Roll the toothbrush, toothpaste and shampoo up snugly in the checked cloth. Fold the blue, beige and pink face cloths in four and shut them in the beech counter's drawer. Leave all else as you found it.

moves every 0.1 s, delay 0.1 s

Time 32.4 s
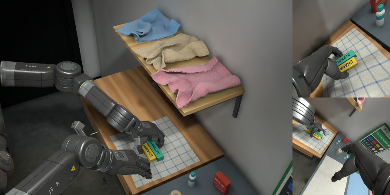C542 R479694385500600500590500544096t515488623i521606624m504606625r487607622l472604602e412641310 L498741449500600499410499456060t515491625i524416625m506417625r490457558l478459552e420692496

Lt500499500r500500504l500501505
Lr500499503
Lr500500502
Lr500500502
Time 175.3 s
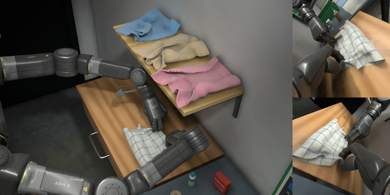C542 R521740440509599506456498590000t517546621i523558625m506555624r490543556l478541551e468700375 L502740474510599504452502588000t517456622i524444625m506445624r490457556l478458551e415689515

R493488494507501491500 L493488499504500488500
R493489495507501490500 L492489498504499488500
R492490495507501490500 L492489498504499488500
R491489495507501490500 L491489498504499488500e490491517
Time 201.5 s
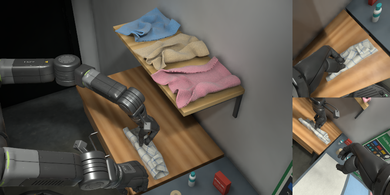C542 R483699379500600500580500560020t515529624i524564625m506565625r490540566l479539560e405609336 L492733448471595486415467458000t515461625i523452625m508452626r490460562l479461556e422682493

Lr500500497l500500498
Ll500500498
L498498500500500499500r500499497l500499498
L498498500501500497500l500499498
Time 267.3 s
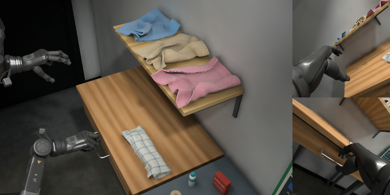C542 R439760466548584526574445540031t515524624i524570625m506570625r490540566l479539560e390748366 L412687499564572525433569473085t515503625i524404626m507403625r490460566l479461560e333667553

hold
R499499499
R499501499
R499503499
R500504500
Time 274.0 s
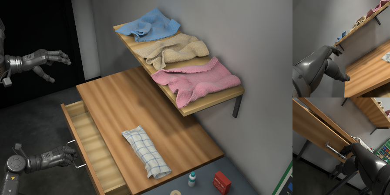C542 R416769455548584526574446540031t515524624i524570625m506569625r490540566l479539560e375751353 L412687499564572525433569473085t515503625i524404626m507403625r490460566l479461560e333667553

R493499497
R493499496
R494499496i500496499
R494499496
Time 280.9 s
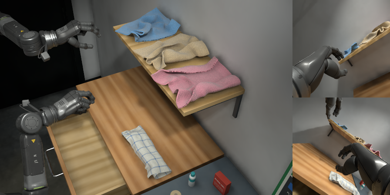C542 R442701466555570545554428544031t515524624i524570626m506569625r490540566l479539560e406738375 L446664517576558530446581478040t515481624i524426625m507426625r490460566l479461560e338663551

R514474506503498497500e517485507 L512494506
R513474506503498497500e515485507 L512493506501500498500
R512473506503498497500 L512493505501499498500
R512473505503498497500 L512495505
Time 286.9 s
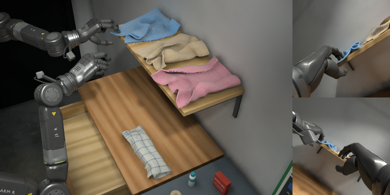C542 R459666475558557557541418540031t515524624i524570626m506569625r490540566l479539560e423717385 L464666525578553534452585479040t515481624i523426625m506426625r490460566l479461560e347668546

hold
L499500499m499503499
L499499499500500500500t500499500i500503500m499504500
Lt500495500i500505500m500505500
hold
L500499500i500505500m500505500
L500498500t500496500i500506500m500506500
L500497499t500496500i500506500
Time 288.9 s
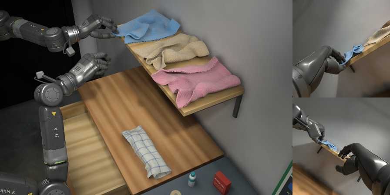C542 R459666475558557557541418540031t515524624i524570626m506569625r490540566l479539560e423717385 L464662525578553534451585479004t515464625i525446627m507446626r490460566l479461560e348666546

Lt500492499i499505499m499507499
Lt501489497i498508498m499506497
Lt501481494i496512496m499509495r500500498l500500498
Lt502473489i495516494m499513492r500500497l501500497
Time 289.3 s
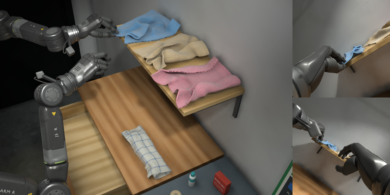C542 R459666475558557557541418540031t515524624i524570626m506569625r490540566l479539560e423717385 L464661525578553534451585479001t515463626i525447627m506448627r490460566l479461559e348665546

hold
Lr500500497l501499497
Lr500500497
Ll500500498
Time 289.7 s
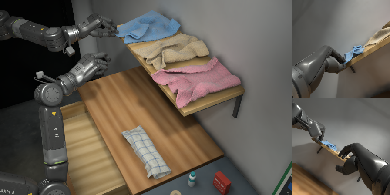C542 R459666474558557557541418540031t515524624i524570626m506569625r490540566l479539560e423717385 L464661525578553534451585479000t515461625i525448626m509448626r491460562l479460556e348665546

Lr500500497l500500498
Rt500499500i500501500m500502500 Ll500500498
R500498500t500495500i500504500m500505500 L498500499r500499497l500499498
R501497501 L497499499l500499498
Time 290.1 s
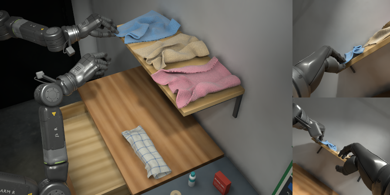C542 R459666474558557557541418540032t515524624i524570626m506570625r490540566l479539560e423717385 L464661525578553534451585479000t515461625i525448626m509448627r491460559l479460553e348665546

R502496503 L496496498
R503495504 L495494497r499499499
R504494505500500499500 L493493497l500499499
R504494506501501499500 L492494499r499499499
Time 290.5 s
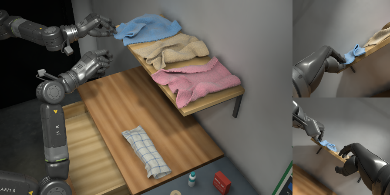C542 R460665476559557557541418540040t515519624i524574626m506574625r490540566l479539560e424716386 L463660525578554534451584479000t515462625i525449626m509448626r490459557l479459552e347665546

R504493507501501499500 L490495501500501500500r500499499
R505493508 L489496503r500498499
R505494508500501499500 L488496505500502499500e487498507
R505496508 L488497507
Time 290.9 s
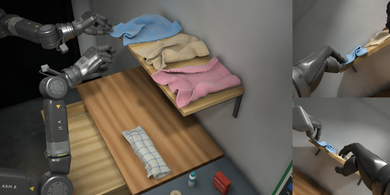C542 R463662480560556557540417539040t515519624i524574626m506574625r490540566l479539560e424714390 L459659525578553533451585480000t515462625i525449626m509448626r490457556l478458551e344664548

R504496508501501499500 L488498508500502500500
R504495508 L488498508500502500500
R503495509501502499500 L489498508500502500500
R503496510 L490499507500502500500
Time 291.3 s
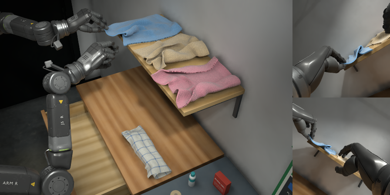C542 R465661483561555557540417538040t515519624i524574626m506574625r490540566l479539560e424713393 L454658529579553530451585481000t515462625i525449626m509448626r490457556l478458551e338664551

R503497510e501494508 L490499507500502500500
R503496509501502499500e502492505 L490499507500502500500
R503496509e503491505 L491499507500502500500
R502497510501502500500e502491506 L491499508500502500500
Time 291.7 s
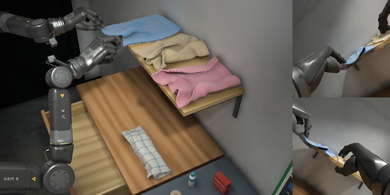C542 R467660488563554555540416536040t515519624i524574626m506574625r490540566l479539560e425710397 L450658533580553528450585482000t515462625i525449626m509448626r490457556l478458551e332665554

R502497510500502500500e502491506 L491499508500502500500
R501497511500502499500e502491506 L492499508500503500500
R501498510501502499500e502492505 L493500507
R501498508501502500500e502493504 L494500506500502500500
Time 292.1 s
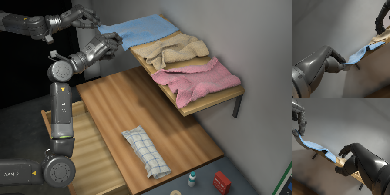C542 R468659493565554554541416535040t515519624i524574626m506574625r490540566l479539560e426707399 L447659537581553525449585484000t515462625i525449626m509448626r490457556l478458551e326666556

R501498505e502493502 L495499503
R501499502500501500500e503494499 L497499502
R500499500e502496498
hold
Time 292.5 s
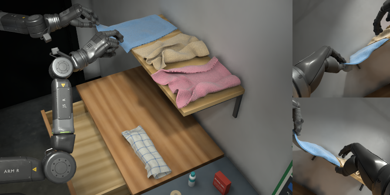C542 R468659496566553552542415533040t515519624i524574626m506574625r490540566l479539560e427703400 L446659539581553524449585485000t515462625i525449626m509448626r490457556l478458551e323667557

hold
hold
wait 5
R501500498500499500500
R502501498
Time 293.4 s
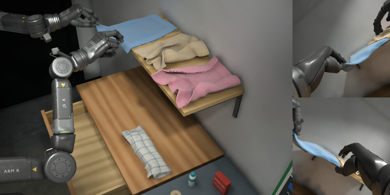C542 R468659496566553553542415533040t515519624i524574626m506574625r490540566l479539560e427703400 L446659539581553524449585485000t515462625i525449626m509448626r490457556l478458551e323667557

R503503497501498500500
R503503497501498500500
R504503497500498500500
R504503498500497500500
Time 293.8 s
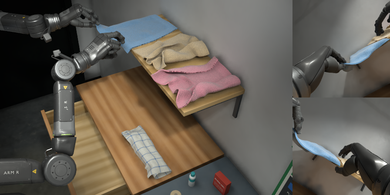C542 R470660495565553555541415534040t515519624i524574626m506574625r490540566l479539560e427704398 L446659539581553524449585485000t515462625i525449626m509448626r490457556l478458551e323667557

R504503499500497500500
R505502499500497500500
R505502499
R504501499501498499500
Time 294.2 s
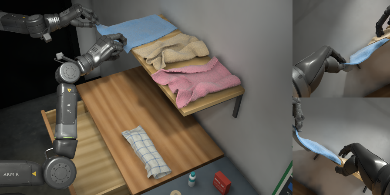C542 R472662496563553557539415536040t515519624i524574626m506574625r490540566l479539560e427704396 L446659539581553524449585485000t515462625i525449626m509448626r490457556l478458551e323667557

R504501501501497499500
R505500501500497500500
R505499501500497500500
R504499501500497500500
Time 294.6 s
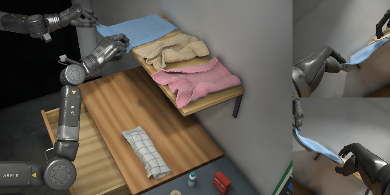C542 R474663496561553559538415537040t515519624i524574626m506574625r490540566l479539560e428704395 L446659539581553524449585485000t515462625i525449626m509448626r490457556l478458551e323667557

R504500501500497500500
R504500501500498500500
R504500502500498500500
R505500502500498500500
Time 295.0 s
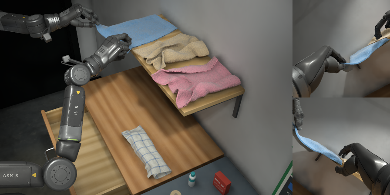C542 R476663498558553562536415539040t515519624i524574626m506574625r490540566l479539560e428703394 L446659539581553524449585485000t515462625i525449626m509448626r490457556l478458551e323667557

R505499502500498500500
R504501500500498500500
R502502500
R501504499
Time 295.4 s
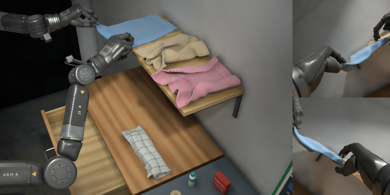C542 R478664499556553563535415540040t515519624i524574626m506574625r490540566l479539560e429702394 L446659539581553524449585485000t515462625i525449626m509448626r490457556l478458551e323667557

R500504499
R500504499
hold
hold
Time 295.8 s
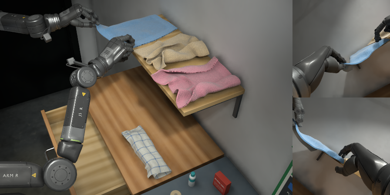C542 R478666499556553564535415540040t515519624i524574626m506574625r490540566l479539560e428703394 L446659539581553524449585485000t515462625i525449626m509448626r490457556l478458551e323667557

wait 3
R499500498
R498501498
R498501498i500500499
R497501497
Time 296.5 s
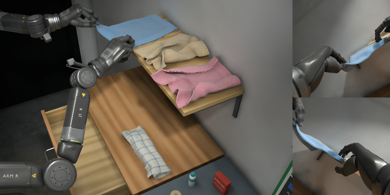C542 R478666499556553564535415540041t515519624i524575626m506575625r490540566l479539560e428704394 L446659539581553524449585485000t515462625i525449626m509448626r490457556l478458551e323667557

R496502497
Rm500498500
Ri500497500
R499501499m500496500
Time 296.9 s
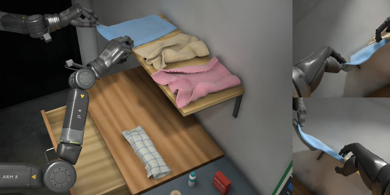C542 R477667499556553564535415540043t515519624i524576625m506577626r490540566l479539560e428705393 L446659539581553524449585485000t515462625i525449626m509448626r490457556l478458551e323667557

hold
Ri499496500m501495499
R500499499500500500500t500501500i499497500m501496499
Rt500505500i500495500m500498499
Ri500495500
R499499500t500505500i500495500
R499497500t500504500i500494500m500499500
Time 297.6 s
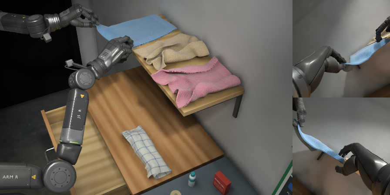C542 R477667499557552564534415539038t515522624i524575626m507576625r490540566l479539560e428705393 L446659539581553524449585485000t515462625i525449626m509448626r490457556l478458551e323667557

R500496500500500501500t500504500i500494500
R500496500t500504500i500493500
R499495500t500504500i500493500
R499495500t500504500i500492499
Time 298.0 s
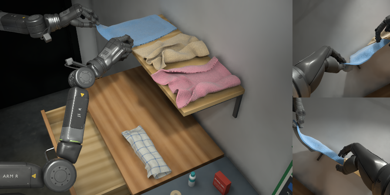C542 R477666499556553564535415539031t515527624i524570626m507575625r490540566l479539560e428704394 L446659539581553524449585485000t515462625i525449626m509448626r490457556l478458551e323667557

R500495499t500504500i500492499
R500495499t500504500i499493499
R499495499t500505500i499494500
R499494499t500505500i499493500
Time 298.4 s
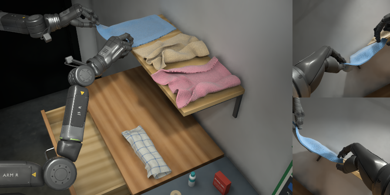C542 R477664499556553564535415540024t515530625i525563626m507575625r490540566l479539560e428703394 L446659539581553524449585485000t515462625i525449626m509448626r490457556l478458551e323667557

R499494499t500507499i499492499
R500494499t500508499i499490499
R500496500t501508498i499492498m500497500
R499496499t503516495i498488496m500493498r500500498l500501498
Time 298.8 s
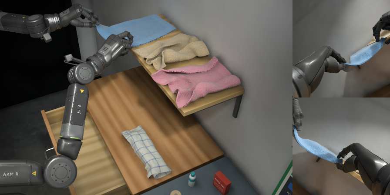C542 R477662500556553564535415540022t513532625i525561627m507575625r490540566l479539560e429701395 L446659539581553524449585485000t515462625i525449626m509448626r490457556l478458551e323667557

Rt504522492i497486495m499489497r500500497l501500497
Rt503519492i498490496m499490497l501500497
R500499499r500500497l501501497
Ri497489496r500500497l501500497
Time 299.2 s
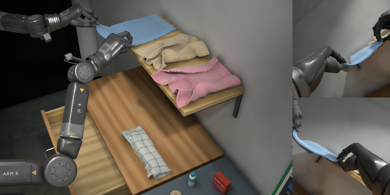C542 R477662500556553564535415539001t514543622i524554625m506565623r490540563l479539557e429701395 L446659539581553524449585485000t515462625i525449626m509448626r490457556l478458551e323667557

Rl500500498
Rr500500497l500500498
Rt504514494m500497499l500500498
Ri498488495r500501497l500501498
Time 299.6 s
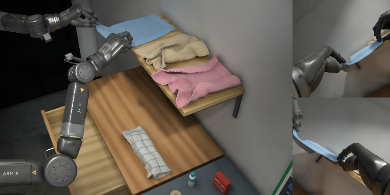C542 R477662500556553564535415539000t513545622i524554626m506564623r490540560l479539554e429701395 L446659539581553524449585485000t515462625i525449626m509448626r490457556l478458551e323667557

Rl500501498
hold
Rm500497500r499501499l500501499
R498498498500501500500i496490496 L498498498
R496497497r499501499l500501499 L497497498500501500500
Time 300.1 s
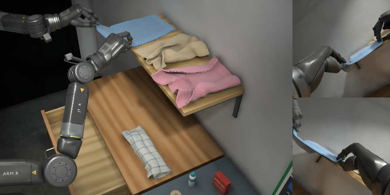C542 R477662500556553564535415539000t513545622i525552625m506564623r490541557l478541552e429701395 L446659539581553524449585485000t515462625i525449626m509448626r490457556l478458551e323667557

R492496496500501500500t504514494r500501499 L496496498500502500500
R489495494500502500500r500502499 L494495498500502500500
R486494494500503500500i497489496 L492494497500502500500
R483492493500503500500 L490493497500503500500
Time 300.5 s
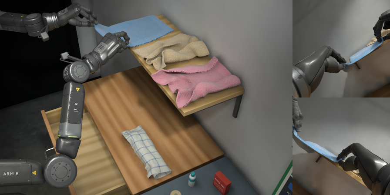C542 R474660498558553562536415539000t513545622i524553625m506564623r490543556l478542551e429702396 L444658538582553522449585486000t515462625i525449626m509448626r490457556l478458551e321666557

R481492493500503500500m500496499 L488494498501504500500
R480493493500503500500t504515494 L487494498501504500500
R480495494500503500500 L487495498500503500500
R480495494499503500500e499499503 L486496497500503500500
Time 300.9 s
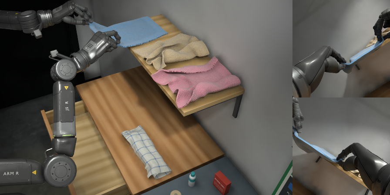C542 R466658496561553559538415537000t513545622i525552626m506564623r490543556l478542551e428703397 L439656538583553518448585489000t515462625i525449626m509448626r490457556l478458551e316666558

R480496495499503501500t504515494e500498504 L485496498500503501500
R479495495500503501500i496488495e501495503 L484495498500503501500
R478496496500503500500m500496498e503490501 L483496499500503501500
R479495496499503500500t504515493m500495498e503489502 L483496499500503501500
